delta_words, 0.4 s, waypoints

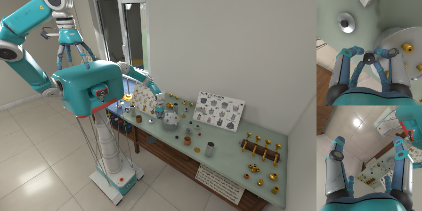R -335 184 608, 0 100 0, 61 0 79, 126, tips 0 -73 123, 72 0 123, 0 72 123, -72 0 123. L 14 860 1116, 1 100 0, 54 0 84, 37, tips 0 25 123, 25 0 123, 0 -25 123, -25 0 123. Base. Camera 970, 0 55 84, 100 0 0

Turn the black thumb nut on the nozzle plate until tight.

Rt500500500i500500500m500500500r500500500 L left 1 ccw 25 close 1t500500499i500500500m500500500r501500500 B500500500
